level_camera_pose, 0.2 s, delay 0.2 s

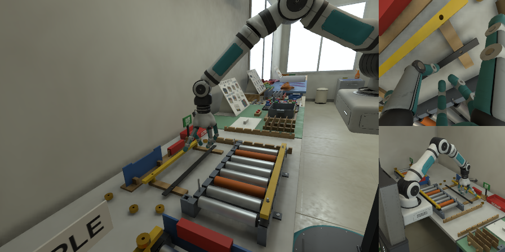R 47 351 785, 0 100 0, 86 0 -52, 28, tips 0 -22 147, 112 -36 130, 13 18 146, -13 18 146, -113 -36 129. Base. Camera 421, -2 31 95, 100 8 0
R512588446500600500586500448028t500500500i500500500m500500500r500500500l500500500 B500500500

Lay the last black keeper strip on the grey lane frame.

R506590437500600500586500448028l500500501
